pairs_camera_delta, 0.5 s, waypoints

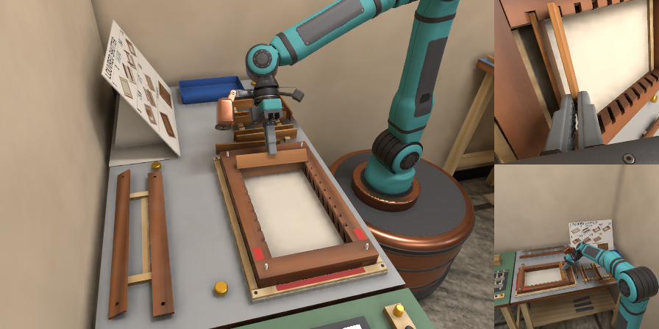R 62 -36 904, 11 99 -3, 19 -5 -98, 5. Camera 607, 2 -78 -62

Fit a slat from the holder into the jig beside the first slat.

position x=+1 y=+17 z=-1 rotation rx=+0.8 ry=-0.2 rz=-1.6 grip=-5
